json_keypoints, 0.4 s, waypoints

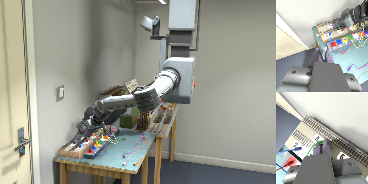R 637 157 63, 37 38 -85, 72 -70 0, 10. L 466 339 196, 56 -32 -76, -49 -87 0, 22. Base. Camera -160 1652 735, 24 -95 -20, -97 -25 3
{"right": {"points": [593.0, 111.2, 165.3, 626.2, 167.3, 63.4, 648.0, 146.1, 63.4]}, "left": {"points": [398.6, 377.1, 288.1, 455.5, 320.8, 196.3, 476.4, 357.6, 196.4]}, "base": [0.0, 0.0, 0.000]}

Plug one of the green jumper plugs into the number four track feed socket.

{"right": {"points": [592.9, 110.8, 165.1, 621.4, 171.9, 63.5, 652.7, 141.4, 63.3]}, "left": {"points": [399.0, 374.5, 287.7, 454.8, 317.6, 195.6, 476.7, 353.8, 196.2]}, "base": [-0.1, 0.2, 0.000]}
